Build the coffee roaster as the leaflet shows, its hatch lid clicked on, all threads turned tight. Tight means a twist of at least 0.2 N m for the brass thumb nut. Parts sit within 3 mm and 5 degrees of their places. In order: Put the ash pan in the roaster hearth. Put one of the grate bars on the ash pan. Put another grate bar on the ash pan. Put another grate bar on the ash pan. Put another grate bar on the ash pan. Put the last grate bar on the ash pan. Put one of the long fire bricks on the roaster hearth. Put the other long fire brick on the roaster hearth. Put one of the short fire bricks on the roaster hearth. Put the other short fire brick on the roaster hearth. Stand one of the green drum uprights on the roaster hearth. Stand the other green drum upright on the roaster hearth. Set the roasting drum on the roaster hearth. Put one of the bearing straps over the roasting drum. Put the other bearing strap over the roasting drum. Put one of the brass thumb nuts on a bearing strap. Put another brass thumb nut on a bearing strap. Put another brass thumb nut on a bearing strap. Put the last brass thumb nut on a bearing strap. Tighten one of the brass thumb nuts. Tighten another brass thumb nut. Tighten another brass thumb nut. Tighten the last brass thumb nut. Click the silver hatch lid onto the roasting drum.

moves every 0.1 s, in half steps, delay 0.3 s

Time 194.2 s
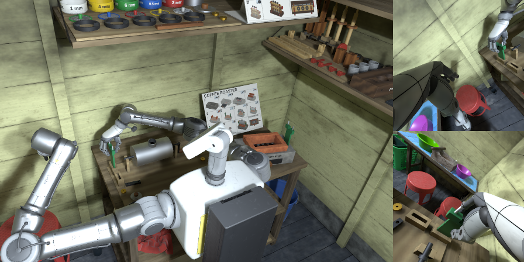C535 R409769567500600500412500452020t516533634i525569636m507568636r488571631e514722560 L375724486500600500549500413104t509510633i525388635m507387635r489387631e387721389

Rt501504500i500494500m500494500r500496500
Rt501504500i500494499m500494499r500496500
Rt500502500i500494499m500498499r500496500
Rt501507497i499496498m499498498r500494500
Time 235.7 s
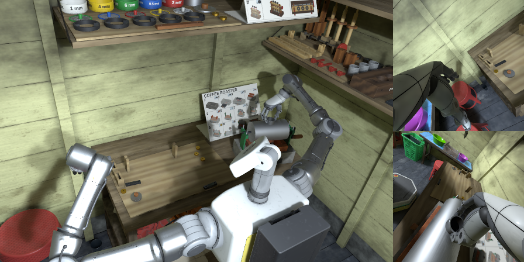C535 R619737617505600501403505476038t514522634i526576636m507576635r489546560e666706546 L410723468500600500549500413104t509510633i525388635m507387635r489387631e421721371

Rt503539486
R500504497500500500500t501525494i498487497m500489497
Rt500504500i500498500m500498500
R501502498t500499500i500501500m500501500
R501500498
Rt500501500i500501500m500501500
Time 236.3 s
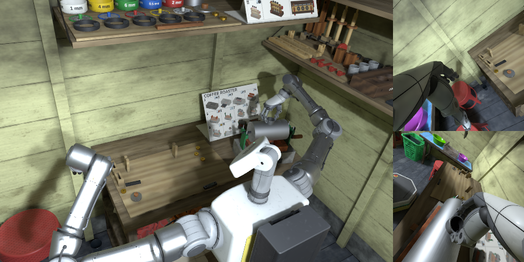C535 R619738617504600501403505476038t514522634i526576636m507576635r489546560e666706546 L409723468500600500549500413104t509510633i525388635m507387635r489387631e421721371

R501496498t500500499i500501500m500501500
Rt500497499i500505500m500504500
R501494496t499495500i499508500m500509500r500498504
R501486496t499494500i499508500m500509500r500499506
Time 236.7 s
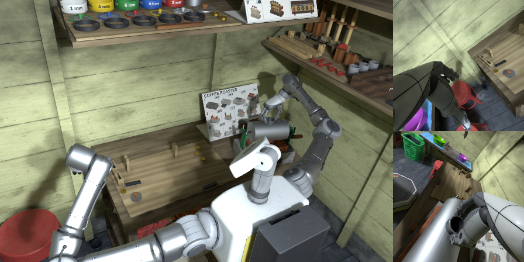C535 R619738617505600501403505476042t513519634i526578636m507577635r489546560e666706546 L409723468500600500549500413104t509510633i525388635m507387635r489387631e421721371

R501468498t499497501m500505500r500499507
R501462498t500499500i500501500r500499506
R500476497t500501500r500499505
hold
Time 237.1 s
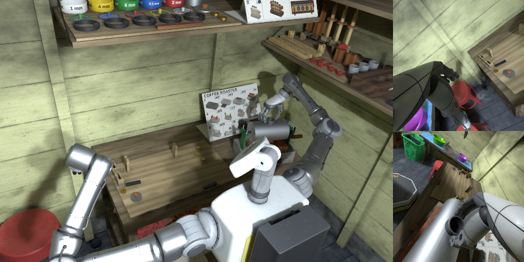C535 R619736617505600501403505476056t513514634i525586636m507586635r489545565e665705547 L409723468500600500549500413104t509510633i525388635m507387635r489387631e421721371

Rt500501500
Rr500500501
hold
hold
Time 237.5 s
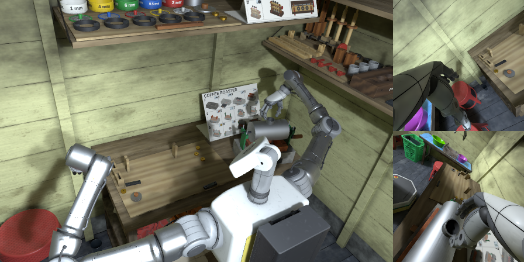C535 R619732617505600501403505476056t513515634i526586636m507586635r489544571e664704547 L409723468500600500549500413104t509510633i525388635m507387635r489387631e421721371

R501498498
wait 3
Rt500498500i500503500m500497499
Rt498492501i497511501m499482490
Rt497483501i494519501m499469473
Rt497479499i494520499m500467455
Rt497483498i493514497m500479461
Ri498507498
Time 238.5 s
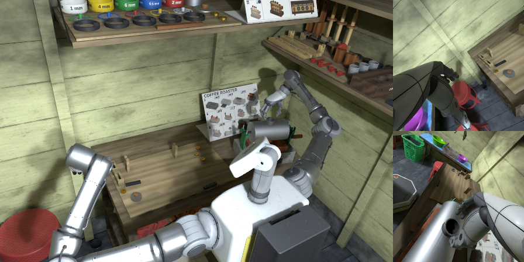C535 R619732617505600501403505476058t512510635i524594637m506575630r489544571e664704547 L409723468500600500549500413104t509510633i525388635m507387635r489387631e421721371

Ri497504498m501497492
Rm500499494
R502498497t500503501i498499500m500500495
R507498476t501506501i499498500e520490485
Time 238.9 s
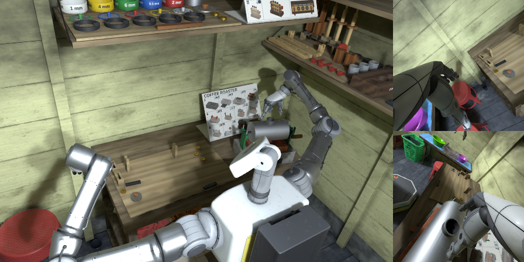C535 R619732617505600501403505476071t509491633i517609636m506547587r489544571e664704547 L409723468500600500549500413104t509510633i525388635m507387635r489387631e421721371

R513498443t501506501i500498500
R519500411t501504500
R518502391499498502500t500503500
R484520396499496502500i500504498
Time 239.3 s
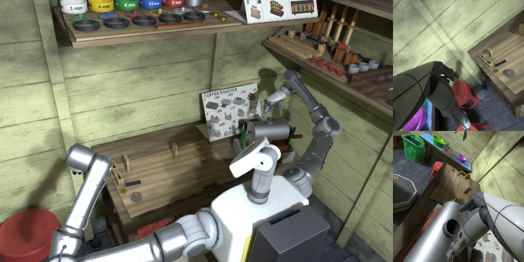C535 R620732614505600501403505476066t509494634i516605636m507547581r489544571e670702542 L409724468500600500549500413104t509510633i525388635m507387635r489387631e421721371

R440542414498492503500t500501500i500507498
R412558431498490503500t500507501i500501500m500500499r500500499
R405562441498490503500t500499500i500509498r500499500
R405560441498490503500t500500499i500504498e488524521
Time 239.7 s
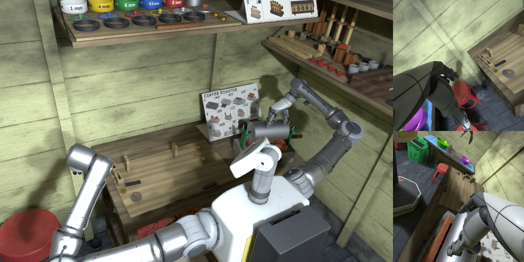C535 R620734595505600502403506475060t510497634i516601637m507547581r489544571e682696530 L410723467500600500549500413104t509510633i525388635m507387635r489387631e421721371

R405558441498490503500t500498499r500500501e478528531
R405558441499490504500i500500499m500500501
R405558441499490504500
R404558442500490503500
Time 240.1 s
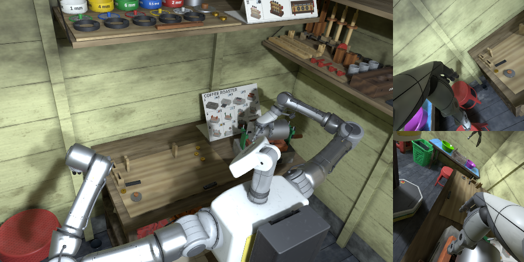C535 R600747582504600501406504467061t510499634i516606636m507547580r489543571e682699531 L409723468500600500549500413104t509510633i525388635m507387635r489387631e421721371

R404560442500490503500i500505498
R404560442499490504500t500515501i500494501m500500498r500500498
R404558442499490504500t500499500i500508498m500500499r500500499
R404558442499490504500t500498500i500506498r500499500e433562544
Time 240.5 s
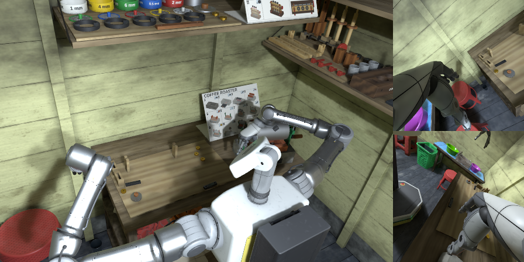C535 R577761568503600501409503459059t510499634i516601637m507547581r489544572e673711542 L409723468500600500549500413104t509510633i525388635m507387635r489387631e421721371

R405560441500490503500m500500501r500500501e424560542
R410558444500490503500
R418558450499490504500
R437552461
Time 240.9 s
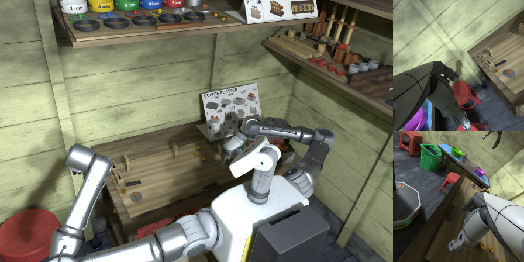C535 R556774556502600500412502453058t510501634i517603637m507547579r489543571e659724551 L409723468500600500549500413104t509510633i525388635m507387635r489387631e421721371

R459546474500496503500i500505498
R480526486t500513501i500495501m500500498r500500499
R495510494t501527500i500481502m500500496r500500497
Rt502536497i501470500
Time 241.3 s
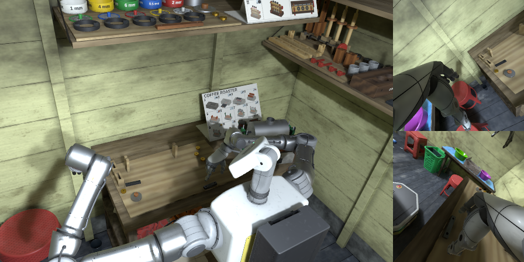C535 R540786547501600500415500448058t510500634i517601637m507547580r489544571e646736555 L409724468500600500549500413104t509510633i525388635m507387635r489387631e421721371

Rt498488499i499516497m500500502r500500501
Rt496476499i499525496
Ri499525496
R503498500t499493499i500501498
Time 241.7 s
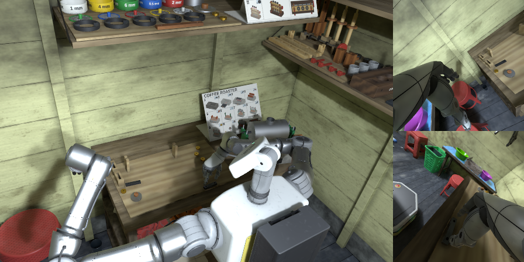C535 R539789546500600500415500447018t515528634i517576639m507547577r489544569e646737555 L409723468500600500549500413104t509510633i525388635m507387635r489387631e421721371

R503498502t499497500i500499500
Rt500499500
Ri500502500
hold
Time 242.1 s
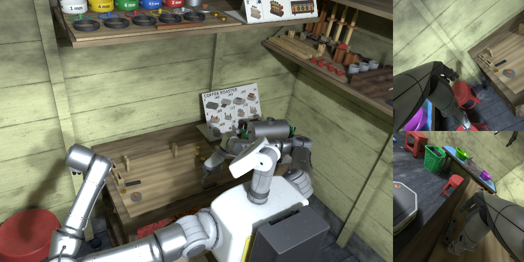C535 R539789546500600500415500447059t510500634i516603636m507547580r489544571e646737555 L409724468500600500549500413104t509510633i525388635m507387635r489387631e421721371

hold
R502512497
R502526497
R501532498
R503530500
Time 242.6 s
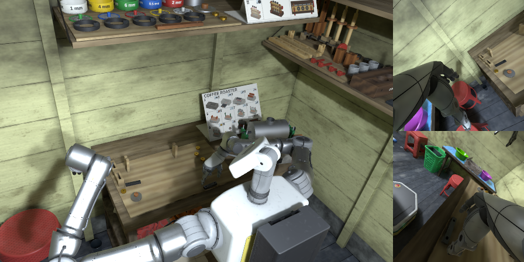C535 R539789546500600500415500447060t510499634i516603636m507547580r489544571e646737555 L409723468500600500549500413104t509510633i525388635m507387635r489387631e421721371

R503524500
R501516498
hold
R503500500500500500500
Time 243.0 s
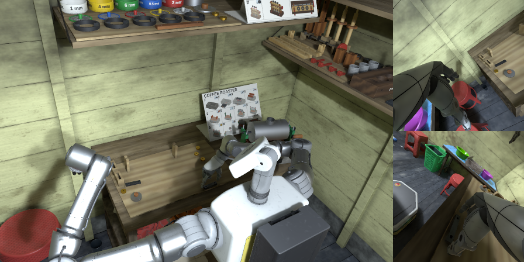C535 R539795546500600500415500447060t510499634i516603636m507547580r489544571e646741554 L409723468500600500549500413104t509510633i525388635m507387635r489387631e421721371

hold
hold
Rt500501500
Rt501504500i500496500
hold
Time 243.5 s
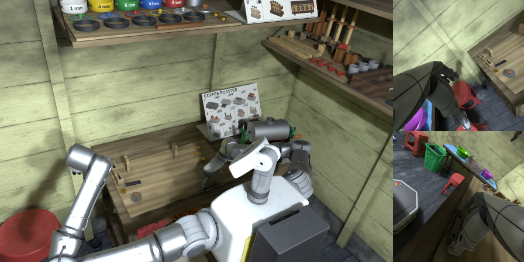C535 R539798546500600500415500447058t510500634i516602636m507547580r489544571e645742554 L409723468500600500549500413104t509510633i525388635m507387635r489387631e421721371

Rt501504500
Rt501504500i500497500
Rt501504500i500497500
R501500498t501504500i500497500
Rt500501500i500501500
Rt500504500i500497500m500500499
Rt500509500i500492500m500500497r500500497
R503494500t500512500i501488500m500500496
R505472503500502500500t500511500r500500497
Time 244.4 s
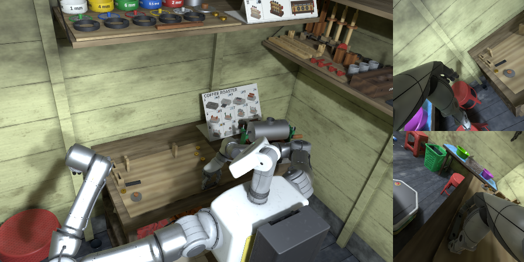C535 R539798546500600500415500447051t511506634i516598636m507547580r489544571e645742554 L409723468500600500549500413104t509510633i525388635m507387635r489387631e421721371

R509446509500508500500t501513500i501488500m500500497r500500497
R523424526500524500500t500513500m500500497r500500497
R539414549500542500500t500513500m500500497r500500497
R549418563500556500500t500513499m500500497r500501497
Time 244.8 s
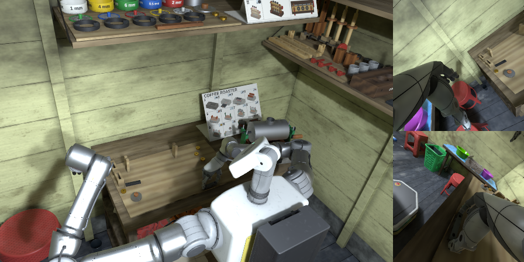C535 R539794547500600500415500448049t511507634i517596635m507547576r489544568e647739554 L409724468500600500549500413104t509510633i525388635m507387635r489387631e421721371

R552428568500560500500t500513499m500500497r500501497
R554436569500562500500t500513499m500500497r500501497
R554442569500562500500t500512500m500500497r500501497
R553442571500562500500t500512500m500501497
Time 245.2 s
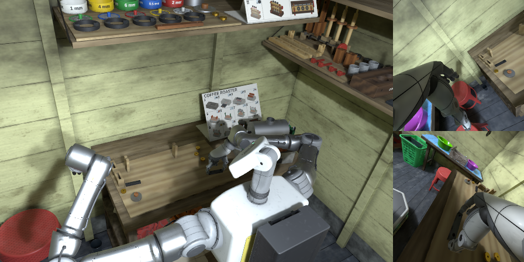C535 R546778556500600500403500474048t511507634i517596635m507547573r489544565e656729552 L409723468500600500549500413104t509510633i525388635m507387635r489387631e421721371

R553444571500562500500t500512500i500487500r500501499
R553444571502564501500t500513500i500488500r500501499
R554444569503562500500t500513500m500501499e521462483
R554442569501562498500t501513500
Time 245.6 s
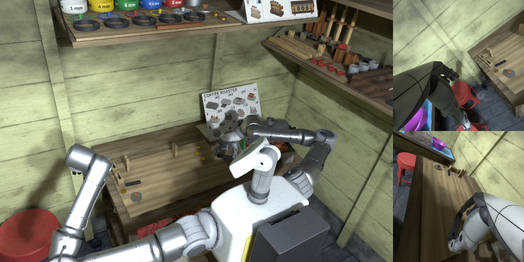C535 R559764574500600499404500526049t511507634i517596635m507548569r489545561e669717545 L409723468500600500549500413104t509510633i525388635m507387635r489387631e421721371

R553442571500564500500t501513500
R551444570500562500500t501513500
R551446570501562498500t501513500
R550452564501558498500t501513500
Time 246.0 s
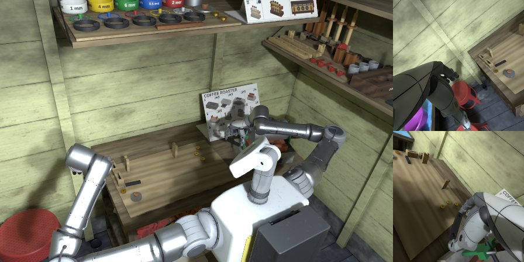C535 R570752589500600499427500568049t511507634i516596635m507549568r489546560e673709541 L409723468500600500549500413104t509510633i525388635m507387635r489387631e421721371

R543466557501552498500t500513500
R531492539501536498500t500513500
R518512523501520498500t500513500
R509514509501510498500t500513499
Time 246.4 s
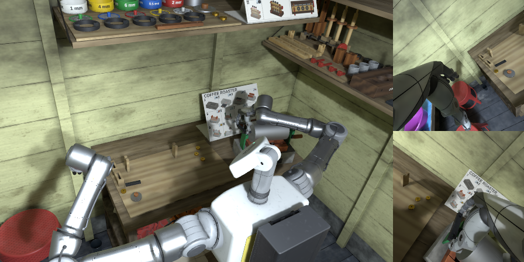C535 R581741604499600499463500593049t511507634i516596635m507549567r489546560e671707543 L409723468500600500549500413104t509510633i525388635m507387635r489387631e421721371

Rt500513499
Rt500513499
Rt500512500
Rt500512500
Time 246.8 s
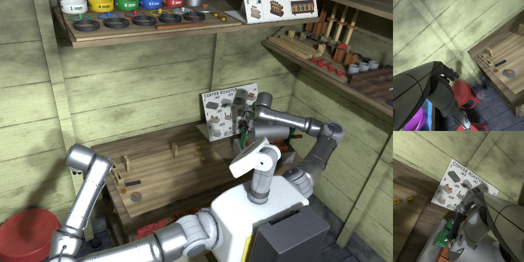C535 R584742609499600500478500597049t511507634i516596635m507549567r489546560e670708544 L409723468500600500549500413104t509510633i525388635m507387635r489387631e421721371

Rt500513500
Rt500513500
R500498497t500513500
Rt500513500
Rt500513500
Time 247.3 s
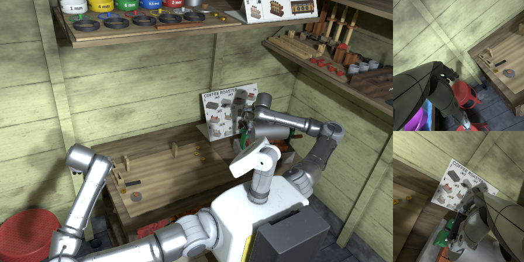C535 R584742609499600500477500597049t511507634i516596635m507549567r489546560e670708544 L409723468500600500549500413104t509510633i525388635m507387635r489387631e421721371

Rt500513500
Rt500513499
R502498497t500513499
R505500496498500503500t500513499
R507500497498500506500t500512500
R507498497498500506500t500512500
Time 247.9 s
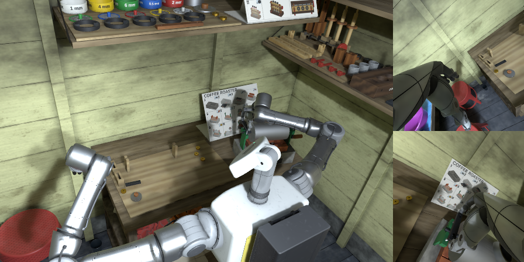C535 R584742609500600500477500597049t511507634i516596635m507549567r489546560e670708544 L409723468500600500549500413104t509510633i525388635m507387635r489387631e421721371

R505500496499500504500t500513500
R502506497t500513500
R501508498t500513500
R501508498t500513500
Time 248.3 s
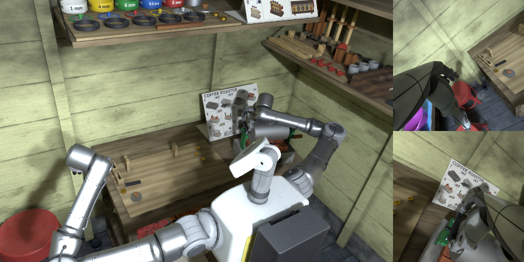C535 R585743608496600499477500597049t511507634i516596635m507549567r489546560e672708542 L409723468500600500549500413104t509510633i525388635m507387635r489387631e421721371

R501508498t500513500
R502508497t500513500
R502508497t500513500
R501508498t500513499
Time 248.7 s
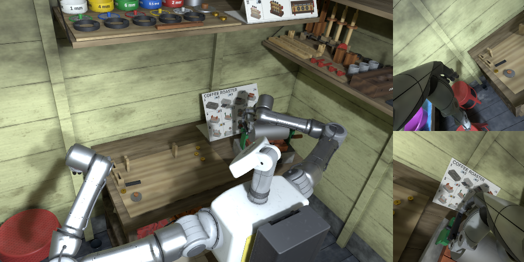C535 R585745608496600499477500597049t511507634i516596635m507549567r489546560e672709542 L409723468500600500549500413104t509510633i525388635m507387635r489387631e421721371

R501508498t500513499
R501508498t499513499
R501508498t499512500
R501508498t499512500
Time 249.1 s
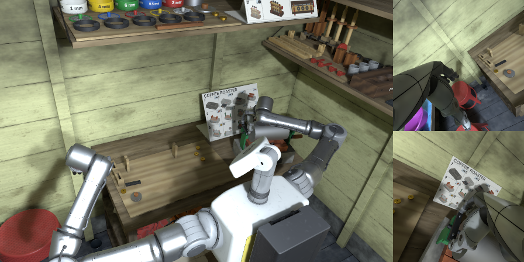C535 R585747608496600499477500597049t511507634i516596635m507549567r489546560e672710542 L409723468500600500549500413104t509510633i525388635m507387635r489387631e421721371

R503508500t499513500
R503508500t499513500
R501506498t499513500
R502504497t499513500
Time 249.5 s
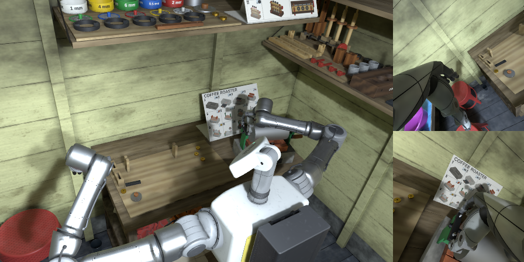C535 R585749608496600499477500597050t511507634i516596635m507549567r489546560e672710542 L409723468500600500549500413104t509510633i525388635m507387635r489387631e421721371

Rt499513500
Rt499512499
Rt499512499
Rt500506500i501494501
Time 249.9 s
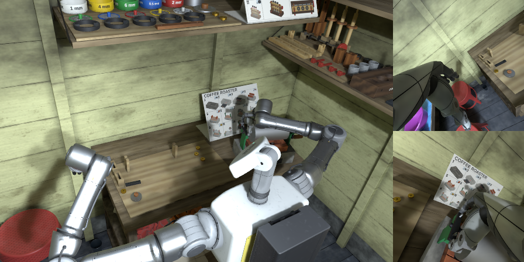C535 R585751608496600499477500597049t512507634i516597635m507549567r489546560e672711542 L409723468500600500549500413104t509510633i525388635m507387635r489387631e421721371

R503498500t500500501i500499500
Rt500499500i500501500
R503496500
R501480498t500499500i500501500
R501452498i500501500
R502448497t499497500i500503500m500500501r500500501
R502470497i500502500m500499506r500498505
Rr500497507
